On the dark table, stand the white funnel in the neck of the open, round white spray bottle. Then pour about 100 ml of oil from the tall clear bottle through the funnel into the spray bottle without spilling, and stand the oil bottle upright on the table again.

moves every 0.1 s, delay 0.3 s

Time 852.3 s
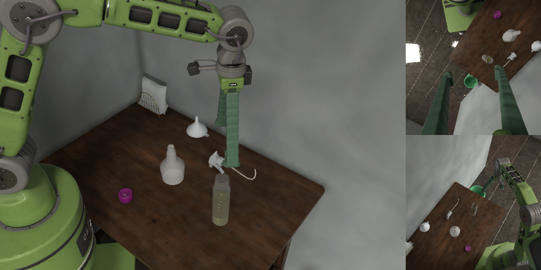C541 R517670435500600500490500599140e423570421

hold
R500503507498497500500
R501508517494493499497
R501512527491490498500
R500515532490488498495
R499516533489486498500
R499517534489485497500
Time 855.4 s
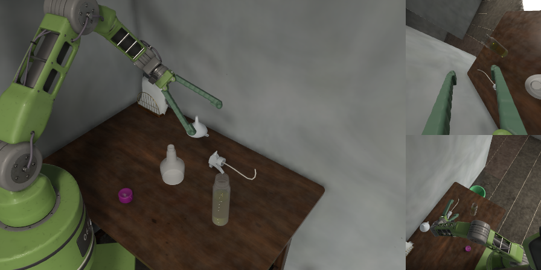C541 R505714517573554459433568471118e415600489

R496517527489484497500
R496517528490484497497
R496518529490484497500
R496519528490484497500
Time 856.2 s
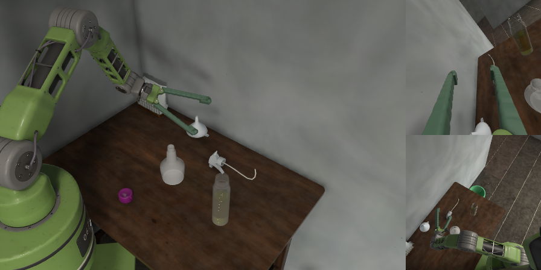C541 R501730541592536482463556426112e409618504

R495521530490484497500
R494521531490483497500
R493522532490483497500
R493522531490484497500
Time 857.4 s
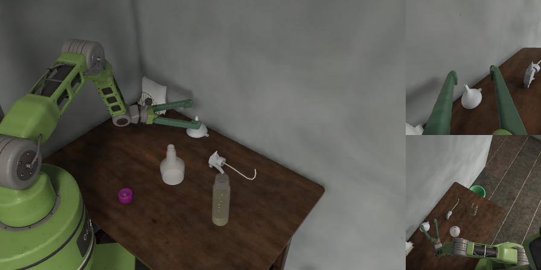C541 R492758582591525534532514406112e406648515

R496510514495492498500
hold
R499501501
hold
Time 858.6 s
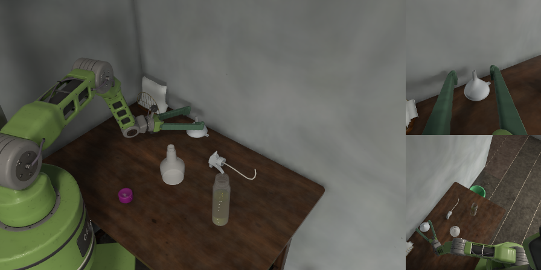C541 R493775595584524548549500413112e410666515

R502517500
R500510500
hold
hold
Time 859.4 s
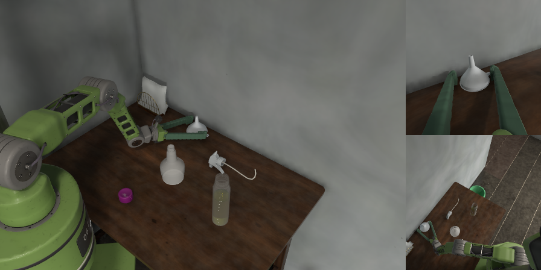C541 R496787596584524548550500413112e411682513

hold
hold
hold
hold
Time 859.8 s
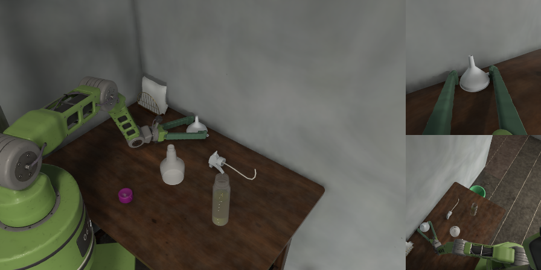C541 R496788596584524549550500413102e412682513

hold
hold
R500498500
R500488499497500499500
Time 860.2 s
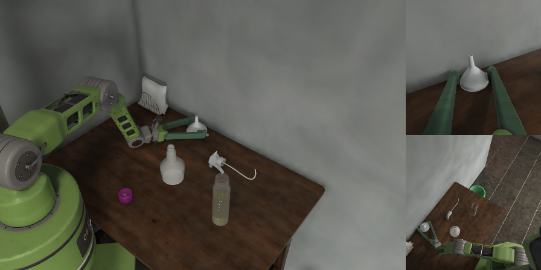C541 R496788596584524549550500413093e412682513

R500476497494500497500
R498471493490501496500
R497472489487501494500
R497473486485501493500
R496475484483501493500
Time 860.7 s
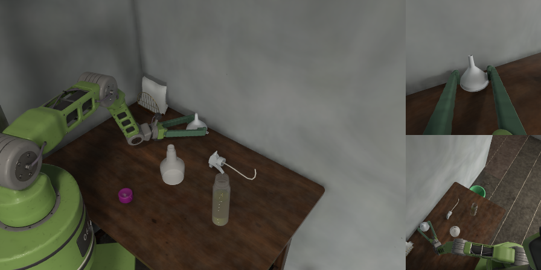C541 R496782595584525548551495414093e412676514

R495477483483501493500
R494478482483501493500
R494479481483502493500
R494480481482502493500
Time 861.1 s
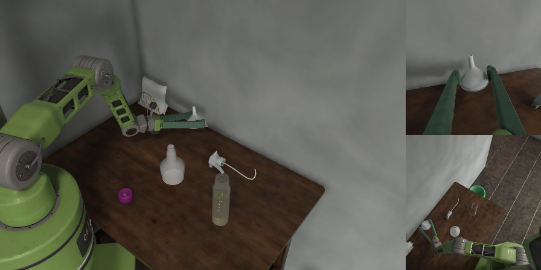C541 R494771589587526543549472418093e410661515

R493481480482501493500
R493481479483500494500
R493481479483501494500
R493482478482501494500
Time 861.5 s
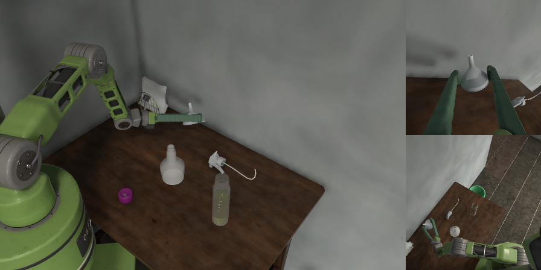C541 R491761581590527535544447428093e407650515

R493482478482501494500
R492482477483501494500
R492482476483501493500
R492482476483501493500
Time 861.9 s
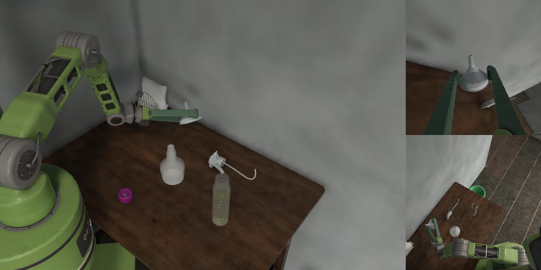C541 R488753572592528528539426445093e403641514

R492482476483501494500
R492483475482501494500
R492483476482501493500
R493483476483501493500
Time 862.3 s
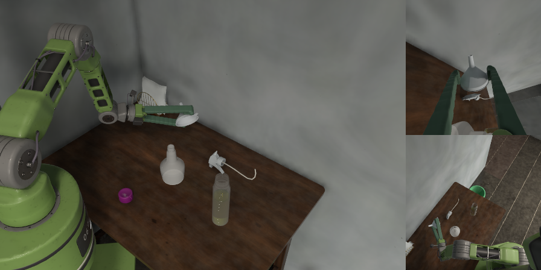C541 R485745562594525522531411467093e400633512

R493483476483501493500
R493483477483501493500
R493483478483501493500
R494485479483501493500
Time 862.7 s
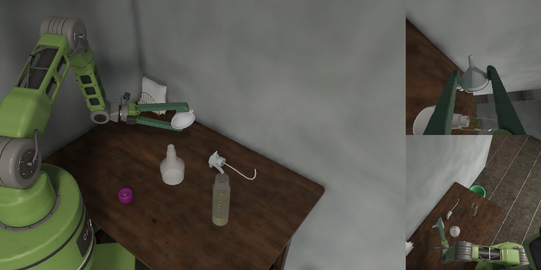C541 R481738551597521515523403492093e396627511

R494486479483501493500
R494486481483500492500
R495486482483500492500
R496487483483501492500
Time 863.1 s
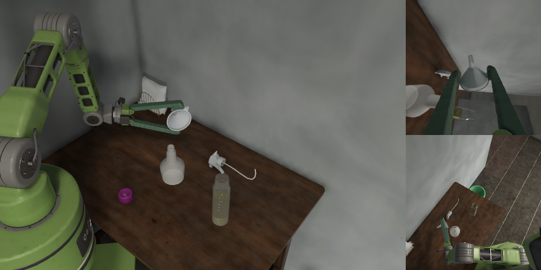C541 R478730541598515511513402517093e393624510

R497489485484501493500
R497490486484500493500
R497491487483500493500
R497493489483500492500
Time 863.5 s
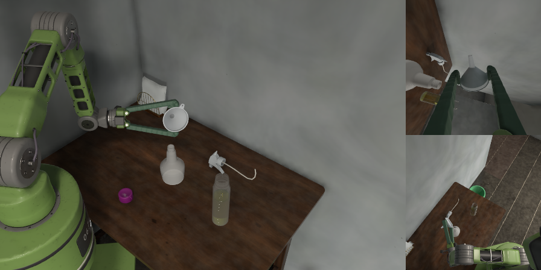C541 R476724533599506508502409542093e391624510

R498494490483500492500
R498495491483500493500
R498497491483500493500
R498498492483500493500
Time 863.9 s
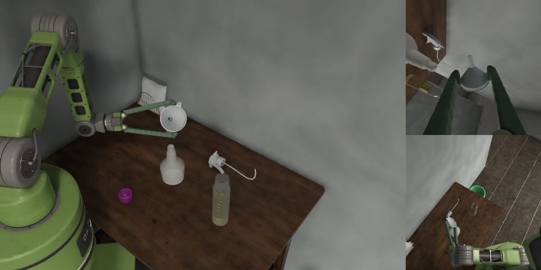C541 R475721527600498508493423564093e391626511

R499499494483500493500
R500500494483500493500
R499502494484500493500
R499504495484500493500
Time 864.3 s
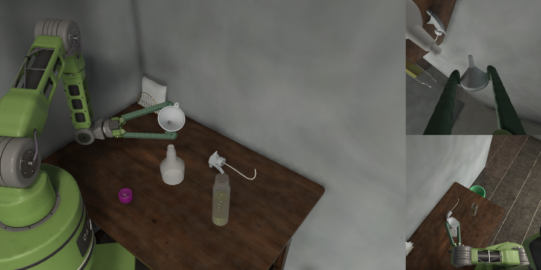C541 R474719523599490510486444581093e392631513

R498505496483500493500
R498507496483500493500
R498509497485500494500
R499512498487500495500
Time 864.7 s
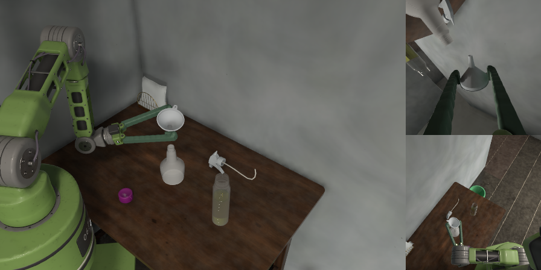C541 R473720521598482514481468593093e393638515

R499515497489500496500
R499515497492499497500
R500510499496499498500
hold
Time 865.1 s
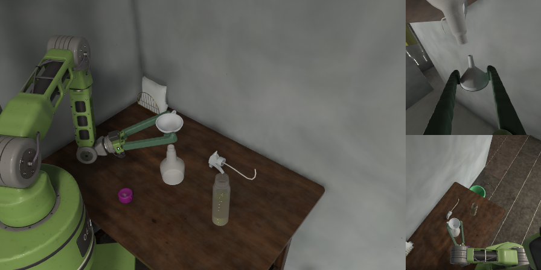C541 R473724520596477518480492598093e395647517

hold
hold
R499506500500500502500
R499513501
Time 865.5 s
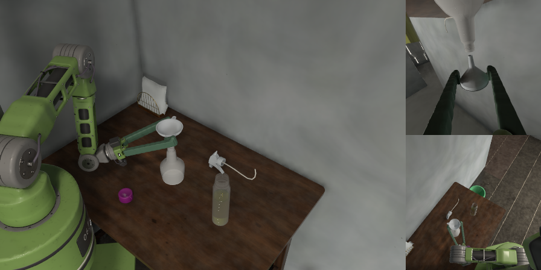C541 R472728519595475520479500598093e397653517

R499517501500501502500
R500518500
R500517500
R500515500
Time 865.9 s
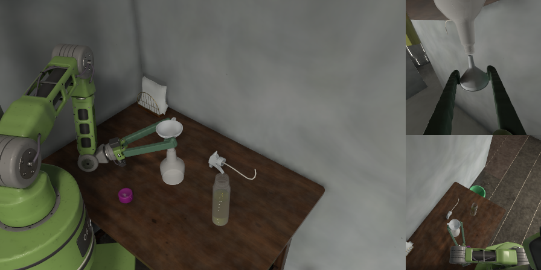C541 R472731519595477520479499598093e396655518

R500512500
R500509500
R500505500
hold
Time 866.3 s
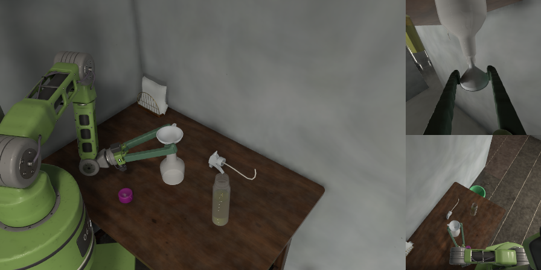C541 R472738519595478519480499598093e396661518

hold
hold
R500500500500500500540
R500500500500500500540
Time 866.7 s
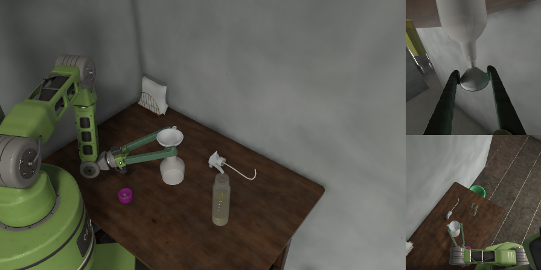C541 R472741519596478520480499598093e396664518

R500500500500500499540
R500500500500500500540
R500500500500500500540
R500500500500499500540
R500500500500500500536
hold
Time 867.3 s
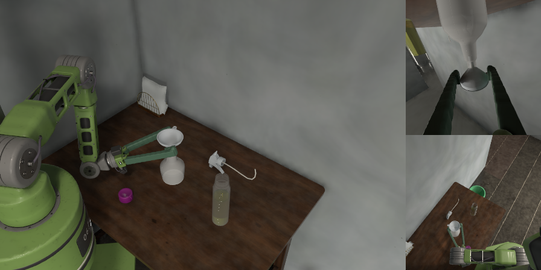C541 R472741519595478520480499598096e396664518

hold
hold
hold
hold
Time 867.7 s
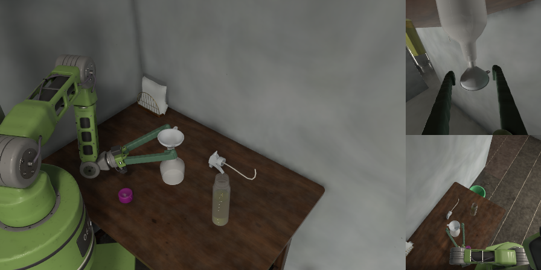C541 R472740519595478520479499598130e396664518

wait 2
R486496497501499500500
R473491493503499501500
R474486490508499502500
R486485489514500504500
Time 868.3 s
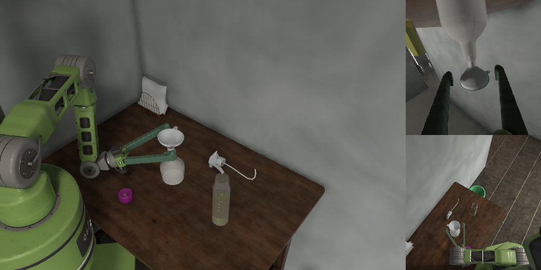C541 R472740519595478520479499598140e396664518

R496486489517500505500
R499486490518499504500
R502488490518499504500
R505489489518500504500
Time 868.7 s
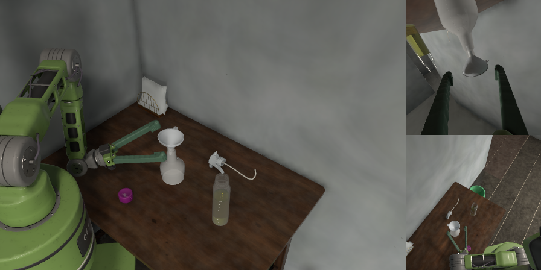C541 R463735515596480519478483596140e385658519

R506491489518500504500
R506493489518500504500
R508495488518501504500
R509497487518501504500
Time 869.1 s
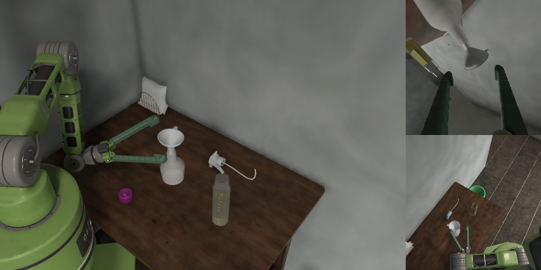C541 R464729510597482515478456587140e384651519

R510500486517501504500
R511503486517502504500
R513505486518503505500
R514508486518503505500
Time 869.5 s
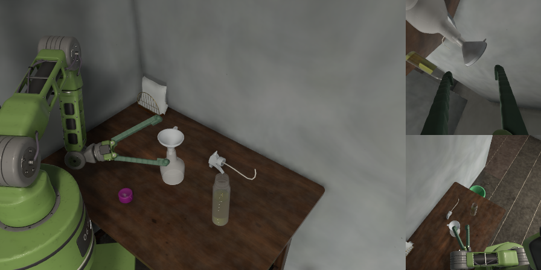C541 R467728505598485510482433572140e387646518

R514510485517503504500
R514512485517503503500
R514513486518503503500
R514513485518503504500
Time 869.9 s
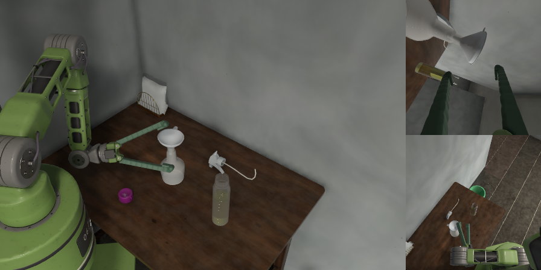C541 R473730498599490503490415552140e393644517

R514513486517502504500
R513513487517502503500
R512514487518502503500
R512513488518502503497
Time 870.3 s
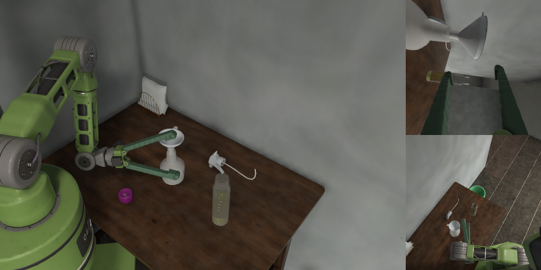C541 R479736492600495497496404528140e401646516

R511511488518503502500
R510511489518502502500
R509510490518502502500
R509509490518502502500
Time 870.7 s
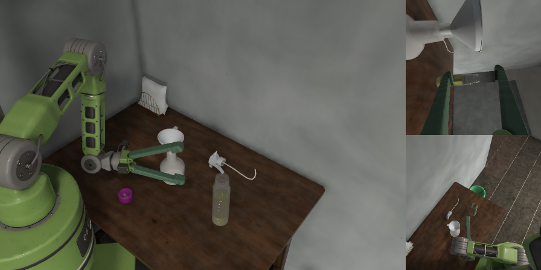C541 R485741486600500493500400501140e408647514

R509509491518502502500
R508509491518502501500
R507508491518502501488
R507507491518502501485
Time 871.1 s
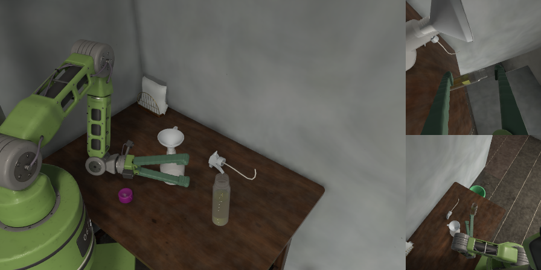C541 R489746482599505490502404473140e414648512

R507507492518502501500
R506507493518502501494
R506507492518502501500
R506507492518502501496
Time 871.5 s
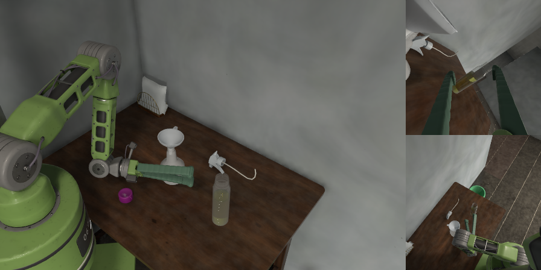C541 R492749478599509489502415447122e420648510

R506507492518503502500
R505506493518503502496
R504505493518503501500
R504506492517503501500
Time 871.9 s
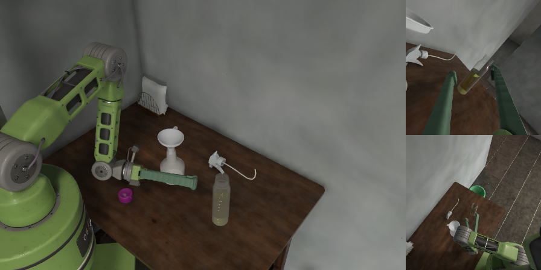C541 R495753475598514489501433426115e425648507

R505507493517503501500
R505506493518504501500
R504506493518504501500
R504505493518503501500
